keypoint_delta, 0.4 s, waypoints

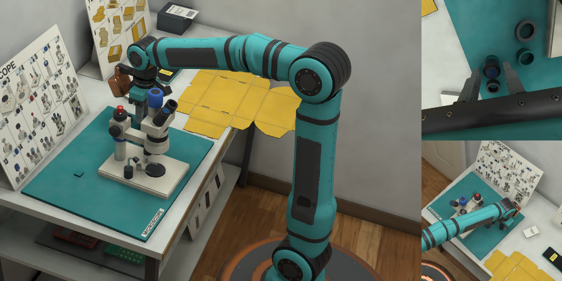R -102 1100 1480, 0 100 0, -38 0 -93, 40. Camera 1158, 6 62 78, 100 -10 0

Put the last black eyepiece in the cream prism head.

R500510499499501502499501502
